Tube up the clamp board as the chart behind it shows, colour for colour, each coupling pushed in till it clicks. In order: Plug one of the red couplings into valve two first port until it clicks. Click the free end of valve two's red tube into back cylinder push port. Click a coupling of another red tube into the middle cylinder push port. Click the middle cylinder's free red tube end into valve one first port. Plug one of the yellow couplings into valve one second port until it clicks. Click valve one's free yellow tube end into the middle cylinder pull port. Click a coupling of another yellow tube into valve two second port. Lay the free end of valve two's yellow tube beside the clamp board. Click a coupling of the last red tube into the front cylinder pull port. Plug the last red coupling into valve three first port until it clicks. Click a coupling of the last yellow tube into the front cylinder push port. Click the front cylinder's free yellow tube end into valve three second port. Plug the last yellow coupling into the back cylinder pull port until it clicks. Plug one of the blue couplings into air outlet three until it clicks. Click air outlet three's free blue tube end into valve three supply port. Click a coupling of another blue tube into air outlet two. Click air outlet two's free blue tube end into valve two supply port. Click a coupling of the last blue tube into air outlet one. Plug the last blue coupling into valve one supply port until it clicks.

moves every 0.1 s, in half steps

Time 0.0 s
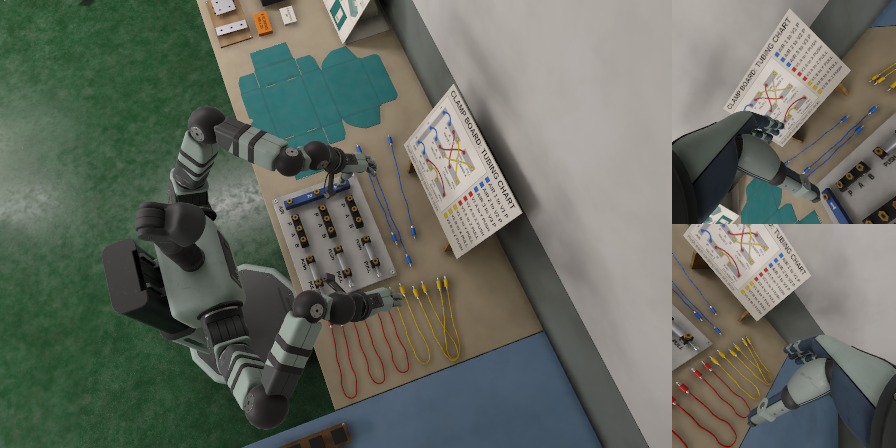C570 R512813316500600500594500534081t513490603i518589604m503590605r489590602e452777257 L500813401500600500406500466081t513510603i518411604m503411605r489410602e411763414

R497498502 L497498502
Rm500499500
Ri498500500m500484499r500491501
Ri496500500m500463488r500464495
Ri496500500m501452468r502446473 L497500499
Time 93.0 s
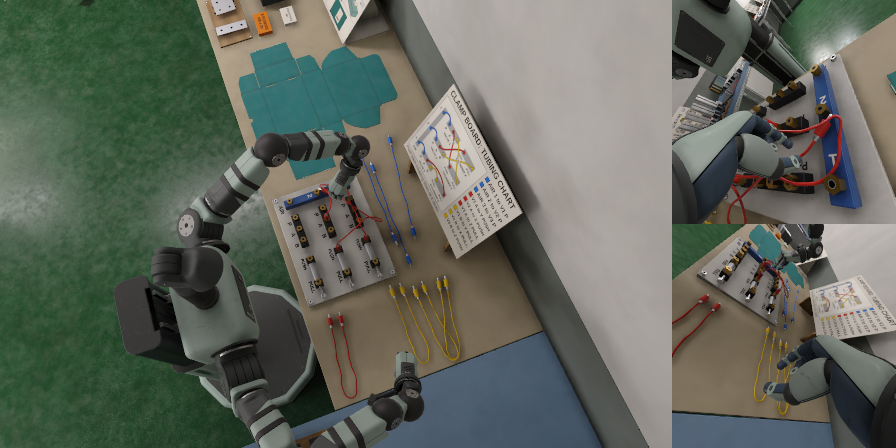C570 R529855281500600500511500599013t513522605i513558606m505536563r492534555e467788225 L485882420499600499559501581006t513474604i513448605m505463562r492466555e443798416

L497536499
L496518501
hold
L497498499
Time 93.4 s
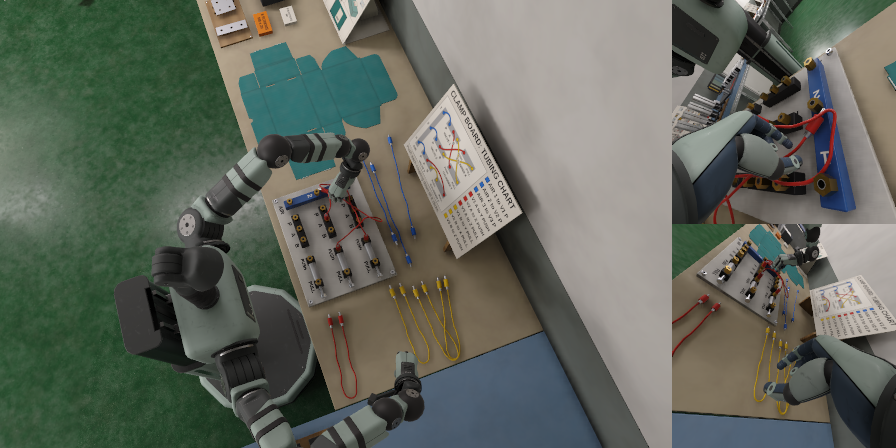C570 R529855281500600500511500599013t513522605i513558606m505536563r492534555e467788225 L485886420500600499559501581006t513474604i513448605m505463562r492466555e444801416

hold
hold
hold
Lt500496500i500504500
hold
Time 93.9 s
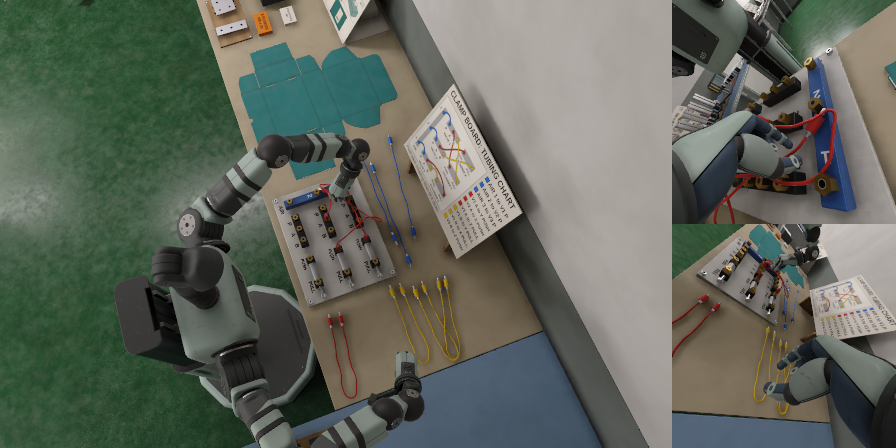C570 R529855281500600500511500599013t513522605i513558606m505536563r492534555e467788225 L485886420500600499559501581004t513473604i513449605m505463562r492466555e444801416

Lt500496500i500504500
Lt500496500i501505500
Lt500496500
Lt500496500i501505500
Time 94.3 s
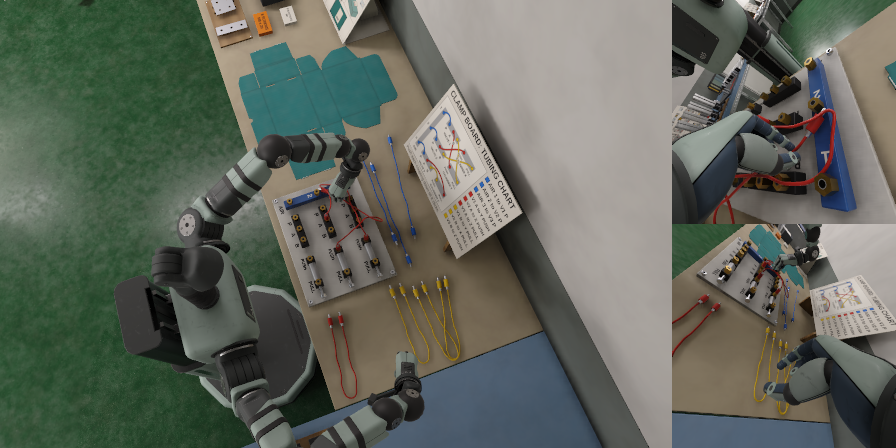C570 R529855281500600500511500599013t513522605i513558606m505536563r492534555e467788225 L485886420500600499559501581000t513469605i514454606m505463562r492466555e444801416

Lt500496500i501505499
Lt500495500i501506499
Lt500494499i501506498
Lt499493499
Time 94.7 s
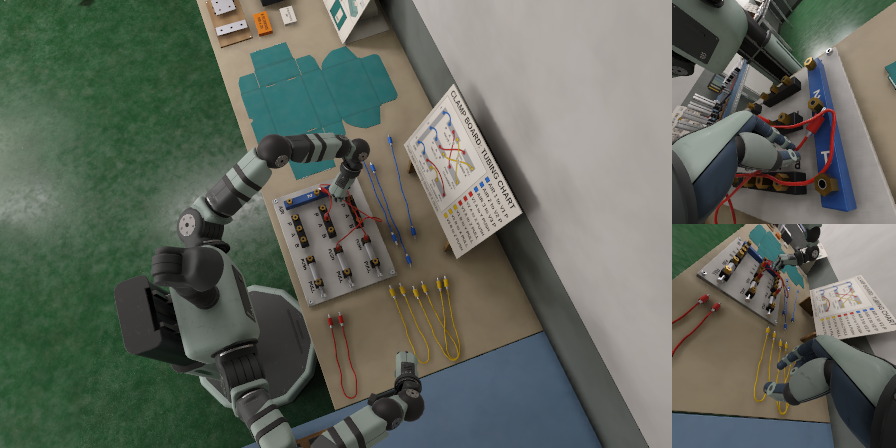C570 R529855281500600500511500599013t513522605i513558606m505536563r492534555e467788225 L485886420500600499559501581000t513468605i514454606m505463562r492466555e444801416

Lt499494499i500505499
Lt500491497i501510497m500500499r500500499
Lt501489496i502514495m500500497r500500497
Lt501488496
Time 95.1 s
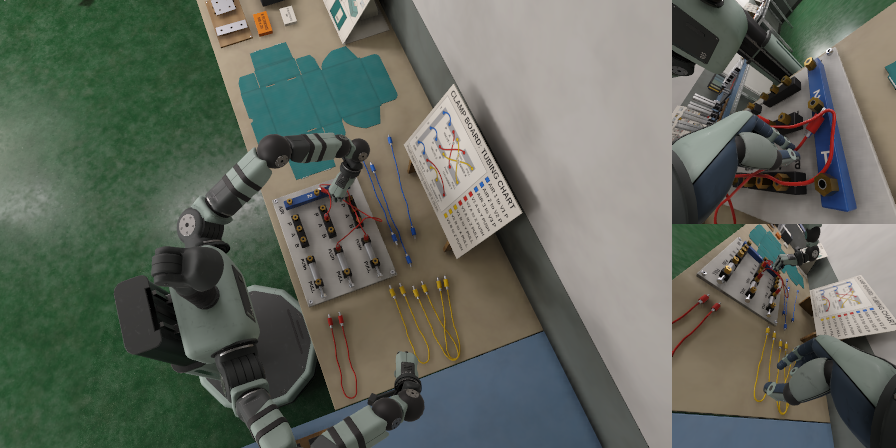C570 R529855281500600500511500599013t513522605i513558606m505536563r492534555e467788225 L485886420500600499559501581000t513467605i514454606m505463560r492466554e444801416

Lm500500497
Lm500500497r500500498
Lr500500498
Lm501500497r500500498
Lr500500498
Lm500500498r500500498
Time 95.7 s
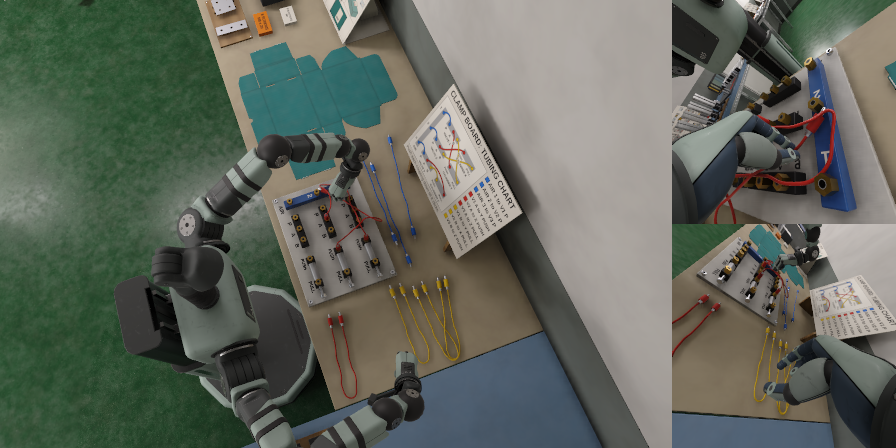C570 R529855281500600500511500599013t513522605i513558606m505536563r492534555e467788225 L485886420500600499559501581000t513466605i514453606m505463556r492466551e444801416

Lm500500498r500499498
Lm500500498r500499498
hold
L507496493m500499499r500499499
L520490487m500499499
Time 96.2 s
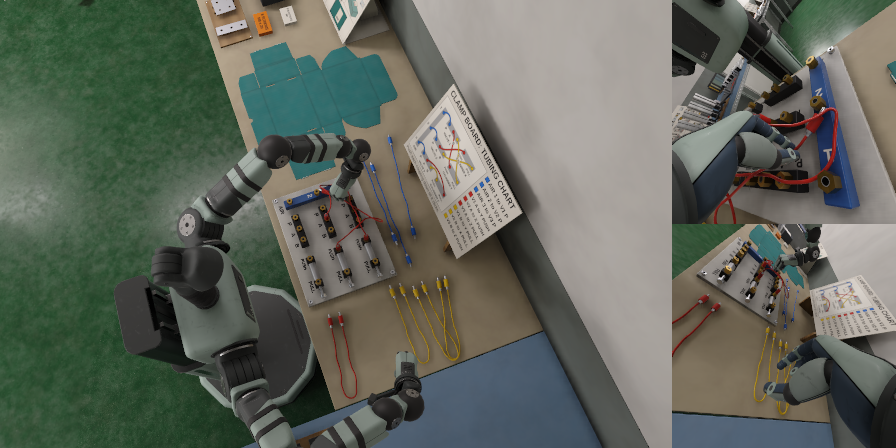C570 R529855281500600500511500599013t513522605i513558606m505536563r492534555e467788225 L486886420500600499559501581000t513466605i514453606m506463553r492465548e445802416

L531482485r500499499
L538476485r500499499
L538474485
L536472486
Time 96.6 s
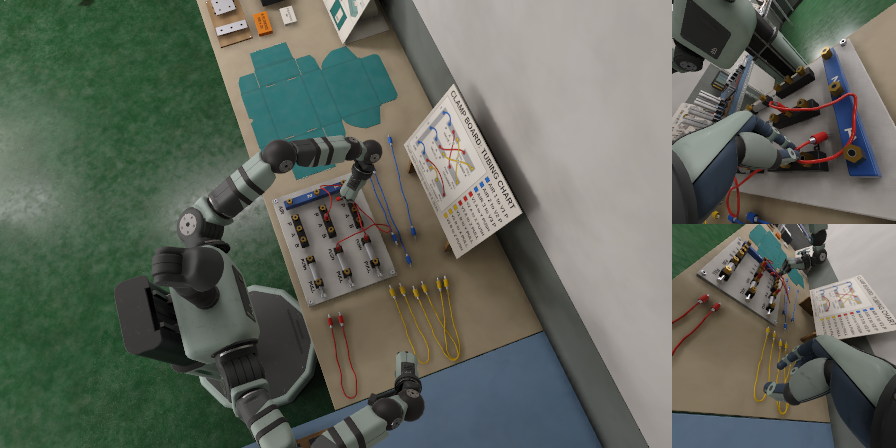C570 R529855281500600500511500599013t513522605i513558606m505536563r492534555e467788225 L495880416500600499559501581000t513466605i514454606m506462553r492464547e448804414

L530466488
L523456487e515502483
L516452487
L509450485
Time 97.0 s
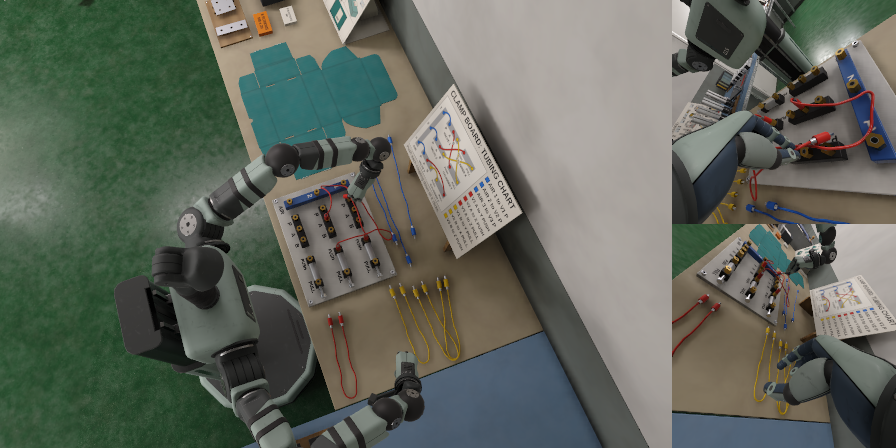C570 R529855281500600500511500599013t513522605i513558606m505536563r492534555e467788225 L500871413500600499559501581000t513466605i514454606m506462553r492464547e450804411

L503456486
L499464491
L498478494
hold
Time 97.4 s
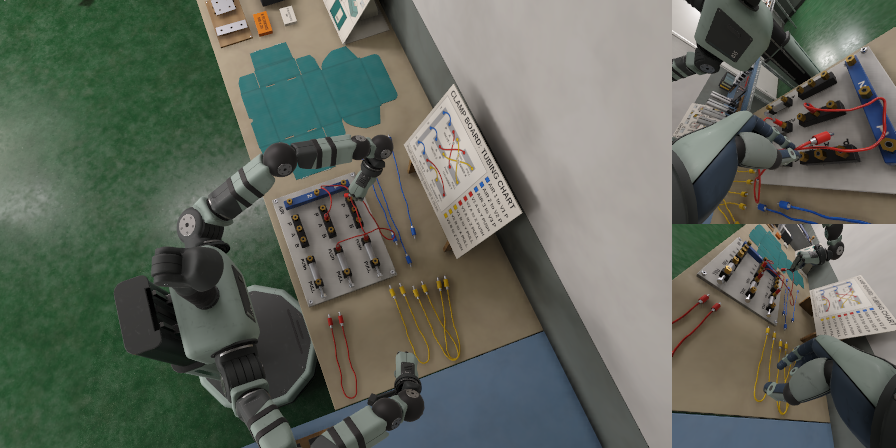C570 R529855281500600500511500599013t513522605i513558606m505536563r492534555e467788225 L501865411500600500559501581000t513466605i514454606m506462553r492464547e449801410

L497498499
hold
hold
hold
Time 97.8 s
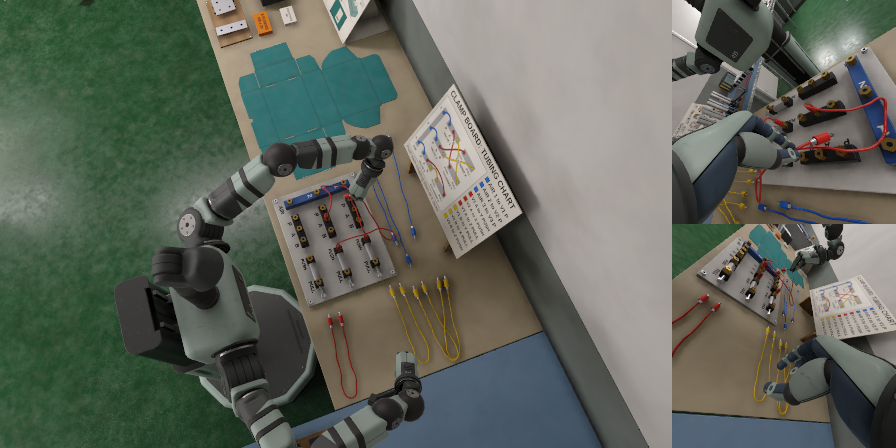C570 R529855281500600500511500599013t513522605i513558606m505536563r492534555e467788225 L501865411500600499559501581000t513466605i514454606m506462553r492464547e449801410

hold
L496478501
L497456495
L499444472500492500500
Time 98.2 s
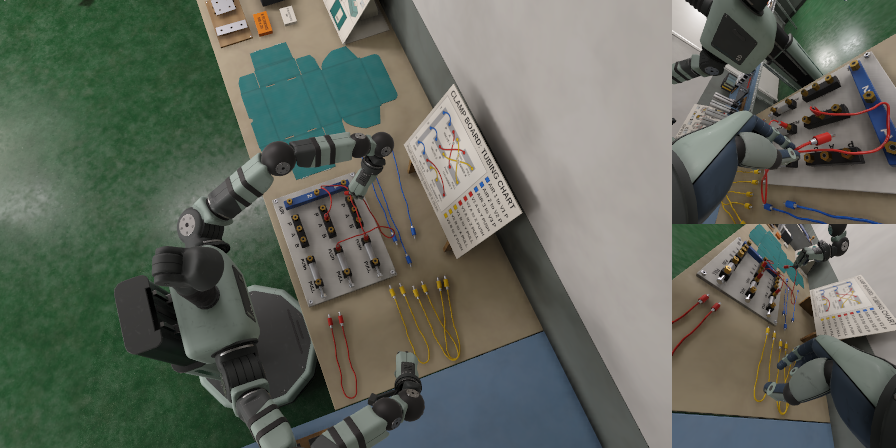C570 R529855281500600500511500599013t513522605i513558606m505536563r492534555e467788225 L501860411500600499559501581000t513466605i514454606m506462553r492464547e448798409

L500446445500484500500
L502462422500478500500
L504482407500472500500
L504494400500464500500
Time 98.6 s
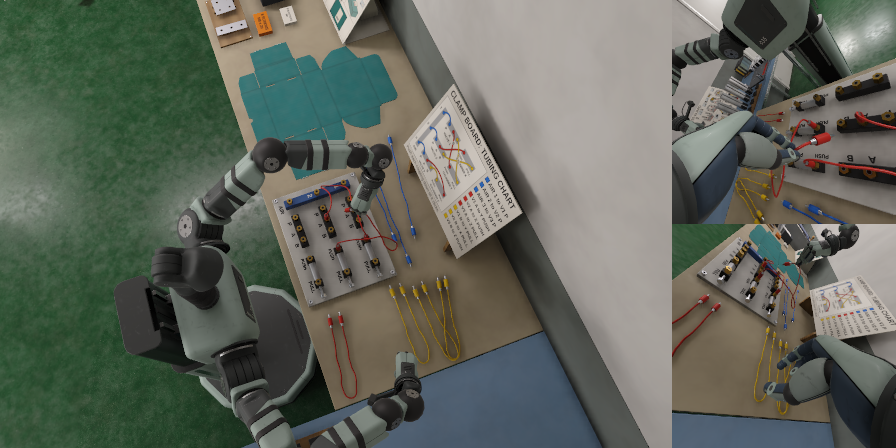C570 R529855281500600500511500599013t513522605i513558606m505536563r492534555e467788225 L502852395500600500546500589000t513466605i514454606m506462553r492464547e444790408

L502498401500456500500
L502498403500446500500
L503498405499440498500
L504498407499438498500e485510529
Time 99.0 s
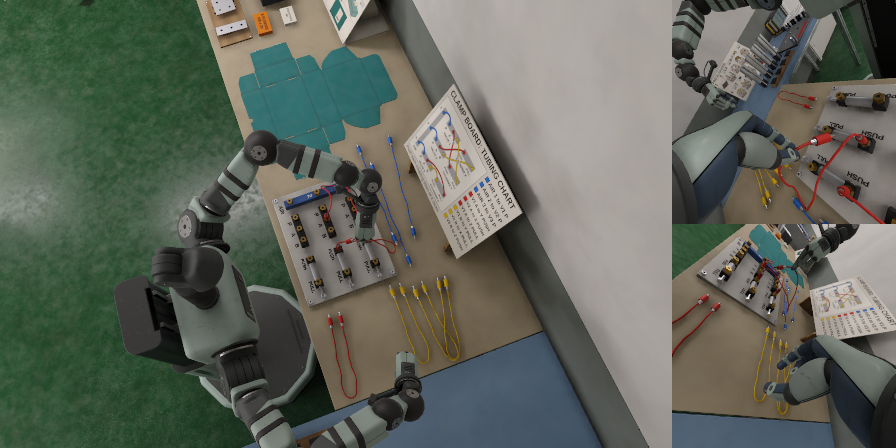C570 R529855281500600500511500599013t513522605i513558606m505536563r492534555e467788225 L503852370500600500502500600000t513466605i514454606m506462553r492464547e439787412

L503498412499438498500
L504502414500438500500
L504506411500436500500
L505516409499438498500
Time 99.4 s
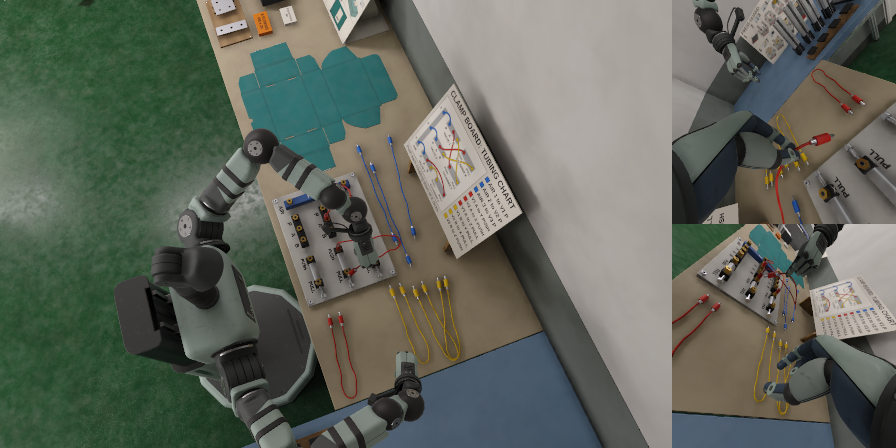C570 R529855281500600500511500599013t513522605i513558606m505536563r492534555e467788225 L504854351499600500456499590000t513466605i514454606m506462553r492464547e438788413

L503528410499442498500
L504548418499450498500
L503564431499458498500
L501576440499468498500e551534450
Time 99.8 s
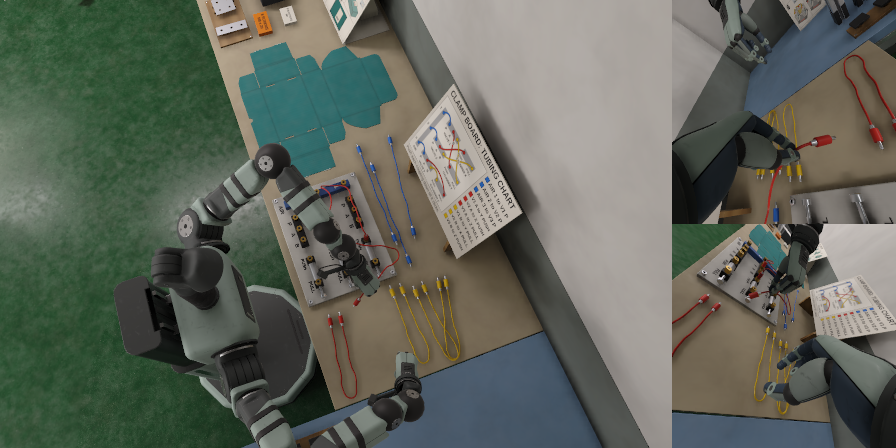C570 R529855281500600500511500599013t513522605i513558606m505536563r492534555e467788225 L505865333500600500428500569000t513466605i514454606m506462553r492464547e446789403

L500582450500474500500e549542451
L501588468500482500500e544550462
L504592488499488498500e536556479
L507586507499494498500e527556494
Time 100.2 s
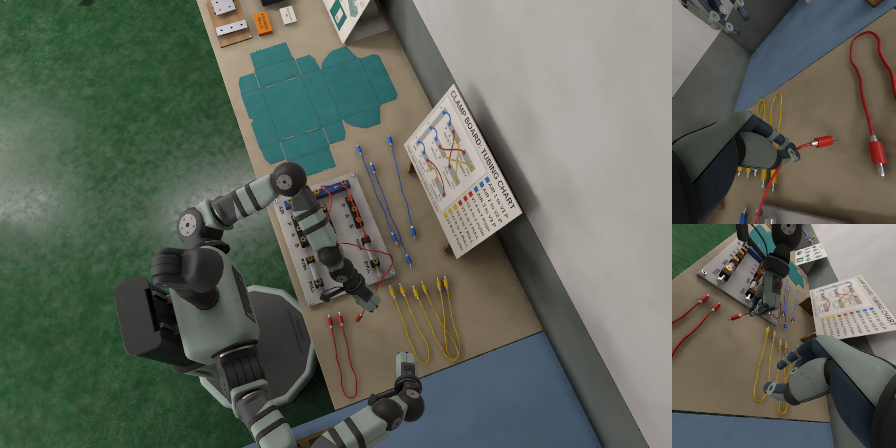C570 R529855281500600500511500599013t513522605i513558606m505536563r492534555e467788225 L507885327500600499420500560000t513466605i514454606m506462553r492464547e456800396

L508574519e518550502
L506556520e512540504
L504540517e508530505
L501520509e505520504
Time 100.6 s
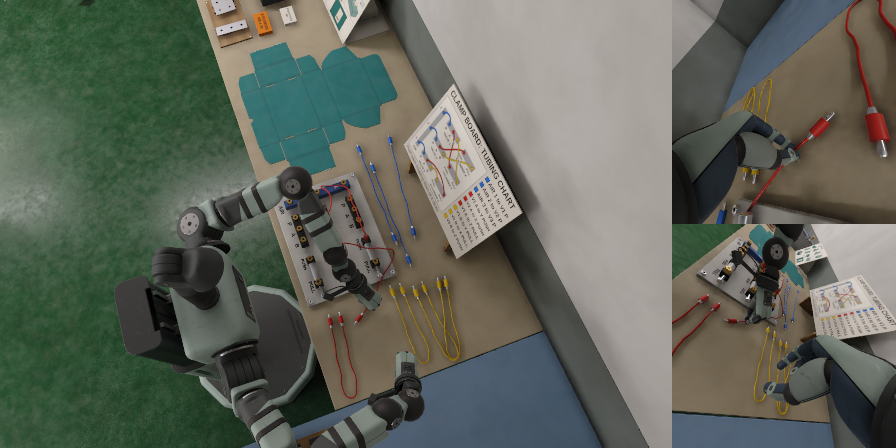C570 R529855281500600500511500599013t513522605i513558606m505536563r492534555e467788225 L508896331500600500420500560000t513466605i514453606m506462553r492464547e458808396

hold
hold
hold
Lt500491496i501512496m500500501r500500501
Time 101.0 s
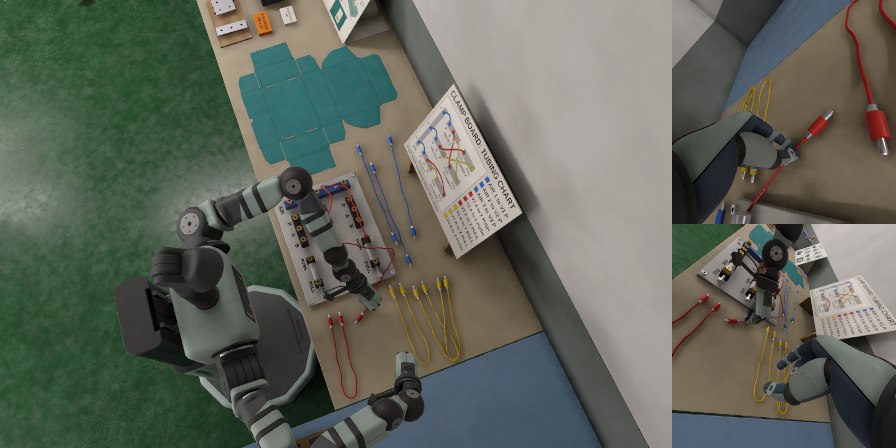C570 R529855281500600500511500599013t513522605i513558606m505536563r492534555e467788225 L509897331500600499420500560000t513466605i514453606m506462553r492464547e459809397

Lt500499498i500503498m500501504r500501504
L497496502t500509499i499493499m500500505r500502506
L497492502t500511499i499489499m500502507r500501505
L497480499t500512500i499488499m500502504r500501505
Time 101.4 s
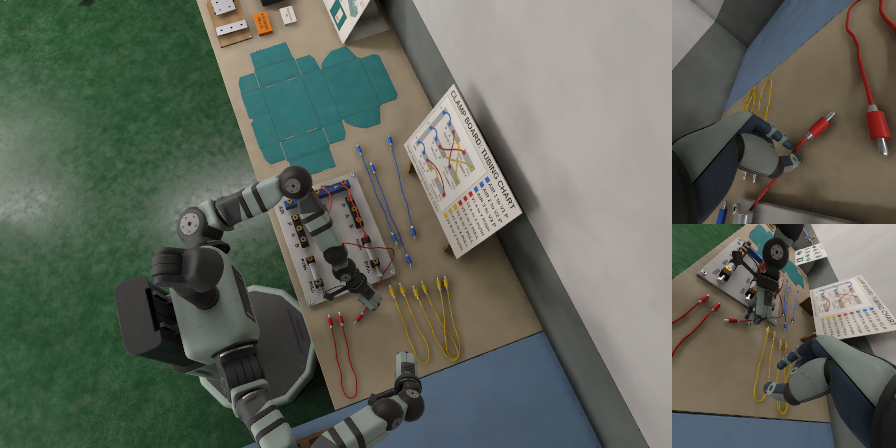C570 R529855281500600500511500599013t513522605i513558606m505536563r492534555e467788225 L508896331500600499420500560004t513472604i513450605m506463558r492466552e458809397

L497468499t500507500i499493500m500501503
L497462502t500502500m500500502r500501503
L497462502
L498474501
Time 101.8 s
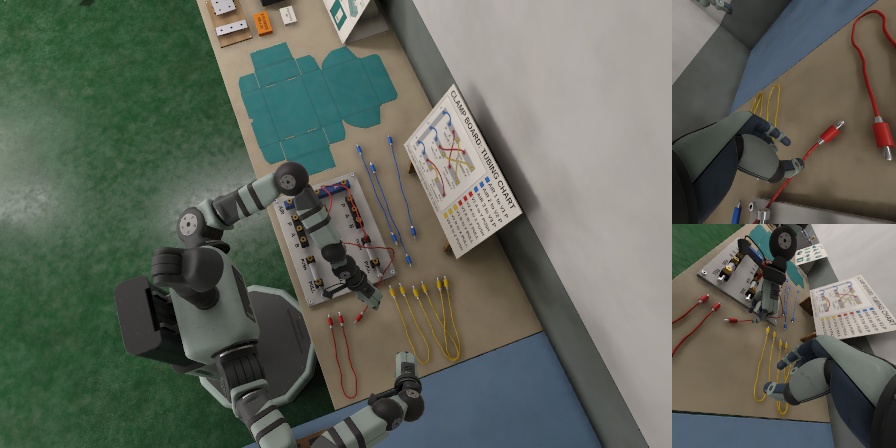C570 R529855281500600500511500599013t513522605i513558606m505536563r492534555e467788225 L508889331500600499420501560013t513479604i513442605m506464561r492466555e456804397

Lm500499501
L498498501
hold
L498496501
L497476502
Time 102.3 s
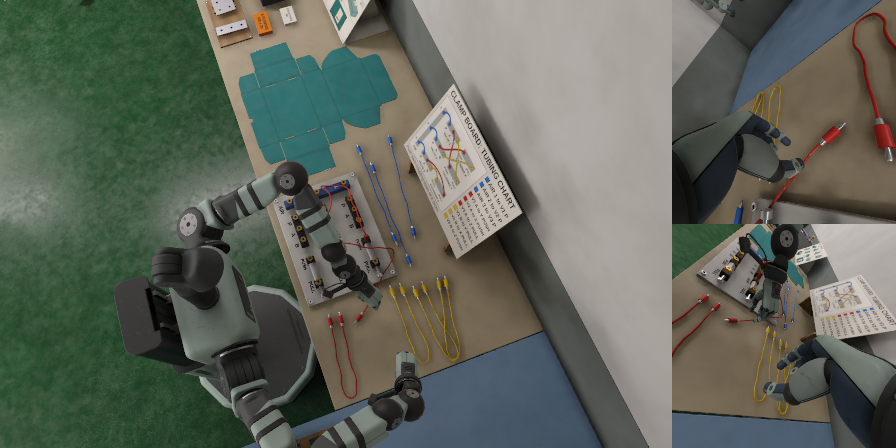C570 R529855281500600500511500599013t513522605i513558606m505536563r492534555e467788225 L508887331500600499420500560013t513478604i513442605m506463562r492467556e456803397

L494454509503500501500
L485432524506500498500
L477414539511500498500e459442522
L470402553515498497500
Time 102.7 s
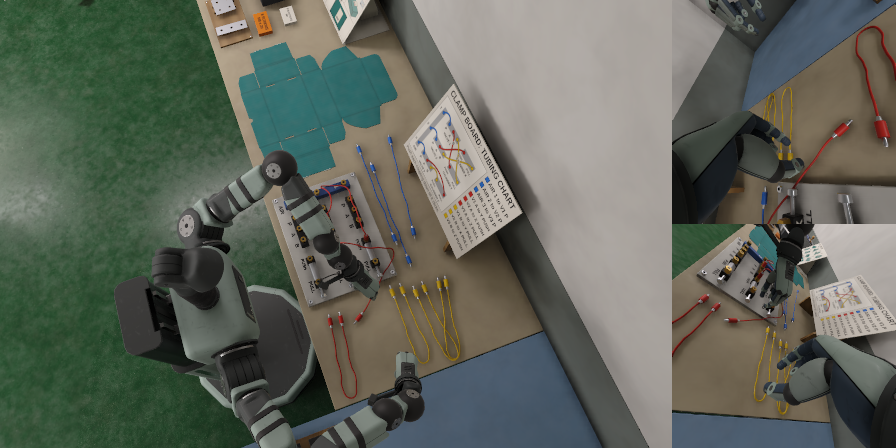C570 R529855281500600500511500599013t513522605i513558606m505536563r492534555e467788225 L506874336501600504420498560013t513478604i513442605m506463562r492467556e450793400

L465398563521496499500
L460404574524496501500
L454418583525494502500
L449444598524492504500
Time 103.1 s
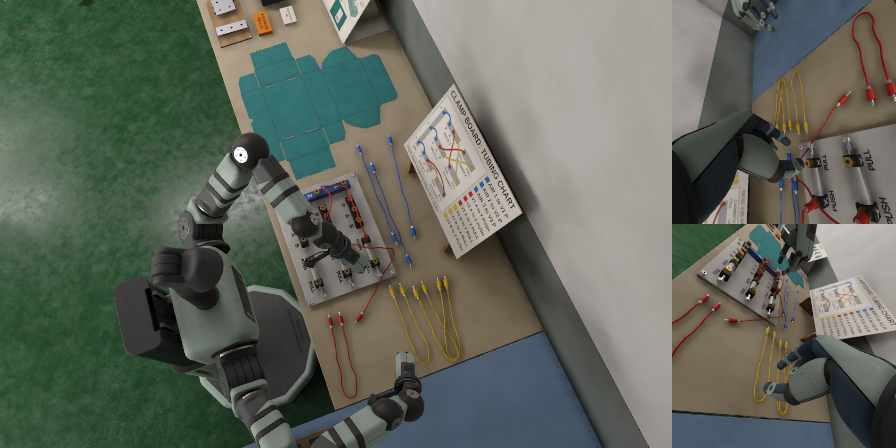C570 R529855281500600500511499599013t513522605i513558606m505536563r492534555e467788225 L496852355501597523417487555013t513478604i513442605m506463562r492467556e434777404

L444472608519494507500e437482546
L441490615511496510500e436504566
L441498618499498510500e427520579
L442500619489502509500e413540593
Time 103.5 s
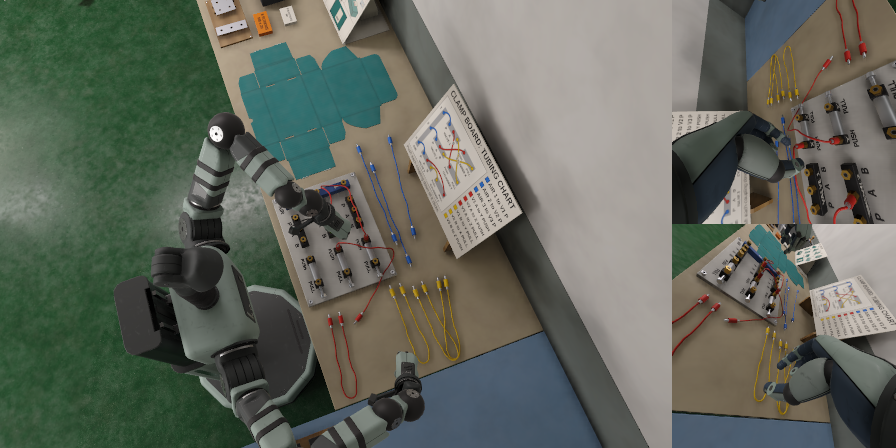C570 R529855281500600500511500599013t513522605i513558606m505536563r492534555e468788225 L484850380494596527417480552013t513478604i513442605m506463562r492467556e418777418

L440502620482508505500e401562598
L439502619477512501500e391578590
L438502617476514499500e392588573
L440502613479514497500e407588551
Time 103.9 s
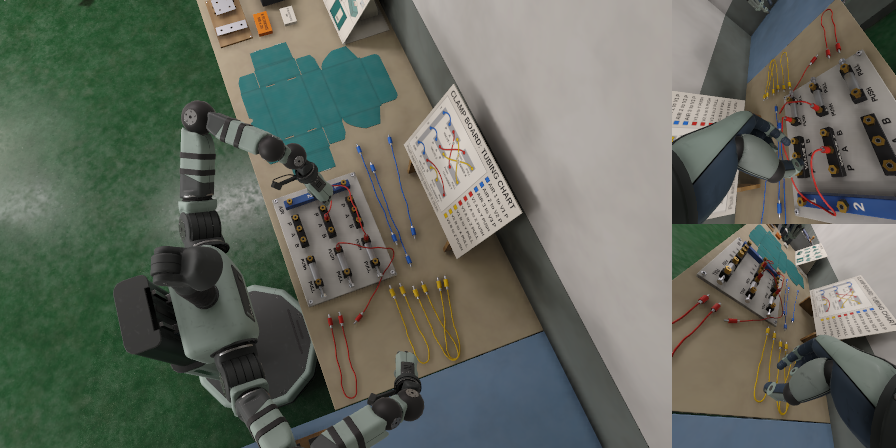C570 R529855281500600500511500599013t513522605i513558606m505536563r492534555e467788225 L473850402495599513422488561013t513478604i513442605m506463562r492467556e394793438

L444502608482512495500
L453500593488508496500e449562521
L460500578491506497500e468548514
L469500558494506499500e483528506
